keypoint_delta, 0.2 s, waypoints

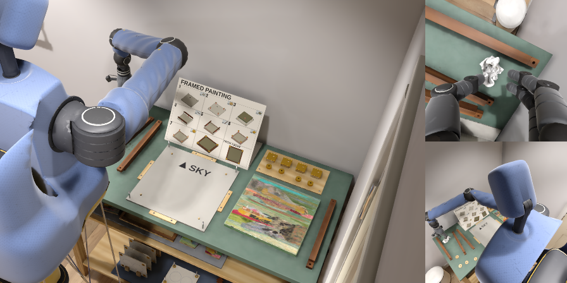R -339 1488 1771, 0 100 0, 9 0 100, 45, tips 0 -35 177, 15 33 178, -15 33 178. Base. Camera 1571, 3 70 72, 100 -5 0

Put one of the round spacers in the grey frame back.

R500480501500500494501501503t500499500i500501500m500500500 B500500500
